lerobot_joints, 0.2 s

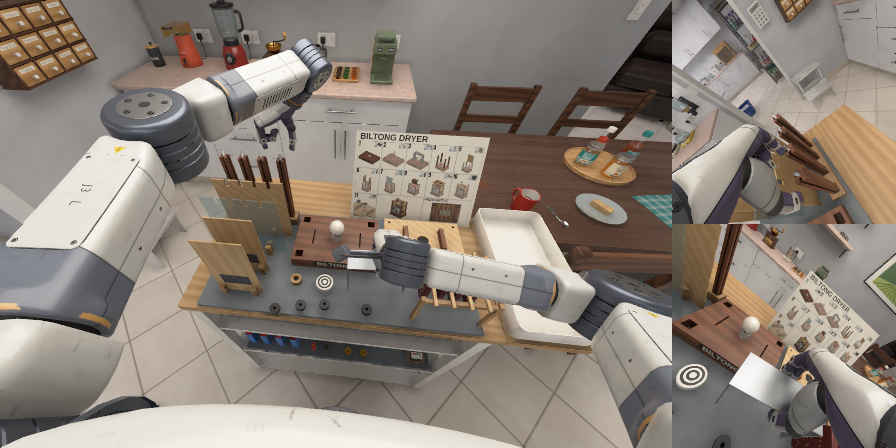R joints 56 33 -80 125 21 -94 83, 462 -61 165, 5 0 -100, 100 0 5, 39, tips 15 19 124, 24 75 126, 6 70 125, -10 41 58, -22 40 53. L joints 95 11 -96 43 65 -108 116, 703 226 317, -1 0 -100, 0 -100 0, 38, tips 15 -10 125, 15 -83 126, 6 -43 74, -10 -40 66, -22 -39 60. Torso joints 864. Base. Head 6 50. Camera 127 8 692, 64 7 -76, 11 -99 0
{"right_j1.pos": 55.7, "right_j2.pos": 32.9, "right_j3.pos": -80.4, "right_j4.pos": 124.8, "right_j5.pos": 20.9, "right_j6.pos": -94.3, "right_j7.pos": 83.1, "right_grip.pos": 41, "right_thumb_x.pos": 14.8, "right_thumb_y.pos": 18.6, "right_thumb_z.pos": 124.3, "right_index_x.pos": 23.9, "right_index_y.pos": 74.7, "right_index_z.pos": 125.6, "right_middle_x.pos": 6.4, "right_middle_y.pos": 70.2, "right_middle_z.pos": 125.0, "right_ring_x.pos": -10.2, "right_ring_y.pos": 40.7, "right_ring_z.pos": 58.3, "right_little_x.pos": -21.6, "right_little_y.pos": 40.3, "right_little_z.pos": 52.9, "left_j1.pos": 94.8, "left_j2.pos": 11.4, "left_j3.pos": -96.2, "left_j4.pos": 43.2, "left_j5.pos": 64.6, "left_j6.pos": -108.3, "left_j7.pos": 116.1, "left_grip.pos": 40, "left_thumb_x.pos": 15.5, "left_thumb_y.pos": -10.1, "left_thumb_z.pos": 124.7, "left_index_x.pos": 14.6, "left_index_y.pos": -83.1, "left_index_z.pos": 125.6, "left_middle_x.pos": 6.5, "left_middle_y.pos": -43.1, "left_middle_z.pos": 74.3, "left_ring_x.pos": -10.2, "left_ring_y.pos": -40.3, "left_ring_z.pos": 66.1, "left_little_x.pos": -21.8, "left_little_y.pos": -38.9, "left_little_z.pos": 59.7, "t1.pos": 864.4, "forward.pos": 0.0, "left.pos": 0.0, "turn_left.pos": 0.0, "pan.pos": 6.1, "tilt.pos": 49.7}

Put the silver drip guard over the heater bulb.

{"right_j1.pos": 59.0, "right_j2.pos": 27.1, "right_j3.pos": -79.4, "right_j4.pos": 121.3, "right_j5.pos": 23.9, "right_j6.pos": -97.2, "right_j7.pos": 82.8, "right_grip.pos": 24, "right_thumb_x.pos": 15.1, "right_thumb_y.pos": 23.9, "right_thumb_z.pos": 123.1, "right_index_x.pos": 22.8, "right_index_y.pos": 69.9, "right_index_z.pos": 124.5, "right_middle_x.pos": 6.4, "right_middle_y.pos": 68.7, "right_middle_z.pos": 124.5, "right_ring_x.pos": -10.0, "right_ring_y.pos": 41.6, "right_ring_z.pos": 57.4, "right_little_x.pos": -21.1, "right_little_y.pos": 40.3, "right_little_z.pos": 52.8, "left_j1.pos": 94.8, "left_j2.pos": 11.5, "left_j3.pos": -96.2, "left_j4.pos": 43.1, "left_j5.pos": 64.6, "left_j6.pos": -108.3, "left_j7.pos": 116.0, "left_grip.pos": 40, "left_thumb_x.pos": 16.3, "left_thumb_y.pos": -9.6, "left_thumb_z.pos": 124.7, "left_index_x.pos": 14.6, "left_index_y.pos": -83.7, "left_index_z.pos": 125.6, "left_middle_x.pos": 6.5, "left_middle_y.pos": -43.1, "left_middle_z.pos": 74.4, "left_ring_x.pos": -10.3, "left_ring_y.pos": -40.1, "left_ring_z.pos": 65.6, "left_little_x.pos": -21.5, "left_little_y.pos": -38.8, "left_little_z.pos": 59.7, "t1.pos": 864.2, "forward.pos": 0.0, "left.pos": 0.0, "turn_left.pos": 0.0, "pan.pos": 6.2, "tilt.pos": 49.6}
